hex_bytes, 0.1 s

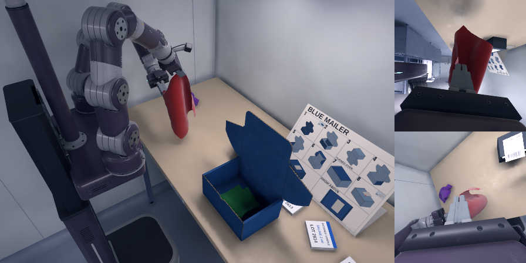R -78 579 1031, 35 81 47, 29 38 -88, 2. L -163 739 1108, 43 47 -77, 90 -12 42, 2. Base. Camera 951, -2 66 75, 100 3 0

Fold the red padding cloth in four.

8058277FE7DC80288AFEB7EC8117C076189081DFFF800800800
